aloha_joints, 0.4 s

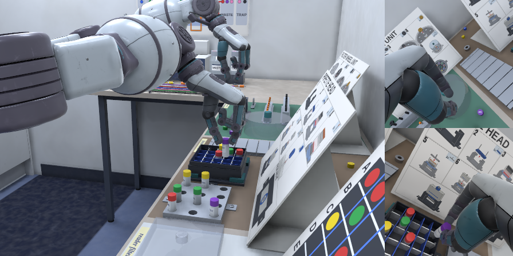R joints 136 -1 -91 85 60 -88 88, 769 284 114, 5 0 -100, 100 -3 5, 3, tips 21 41 153, 24 73 154, 9 56 79. L joints -19 99 72 80 103 -72 -16, 723 675 201, -1 0 -100, -97 25 1, 1, tips 21 -42 153, 24 -73 155, 9 -55 93. Torso joints 281. Camera 906 -564 407, -24 92 -30, 97 25 0
[-0.336, 1.736, 1.259, 1.389, 1.794, -1.255, -0.284, 0.01, 0.021, -0.042, 0.153, 0.024, -0.073, 0.155, 0.009, -0.055, 0.093, 2.377, -0.012, -1.580, 1.477, 1.048, -1.544, 1.530, 0.03, 0.021, 0.041, 0.153, 0.024, 0.073, 0.154, 0.009, 0.056, 0.079, 0.281]

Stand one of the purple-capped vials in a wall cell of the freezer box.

[-0.336, 1.736, 1.259, 1.389, 1.794, -1.255, -0.283, 0.01, 0.021, -0.042, 0.153, 0.024, -0.073, 0.155, 0.009, -0.055, 0.093, 2.374, -0.012, -1.584, 1.479, 1.038, -1.545, 1.538, 0.00, 0.023, 0.053, 0.149, 0.026, 0.062, 0.151, 0.009, 0.056, 0.079, 0.281]
